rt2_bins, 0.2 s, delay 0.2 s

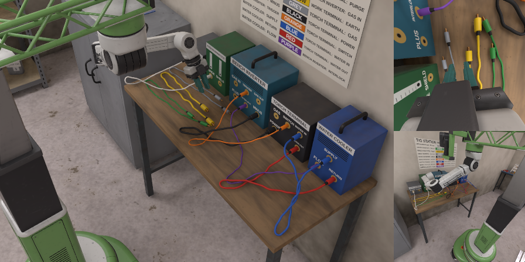R 755 140 917, 13 -37 -92, -99 0 -14, 22. Base. Camera -205 -1037 2085, 45 58 -68, 78 -63 -2

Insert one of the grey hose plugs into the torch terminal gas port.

0 143 126 123 128 128 128 194 128 128 128
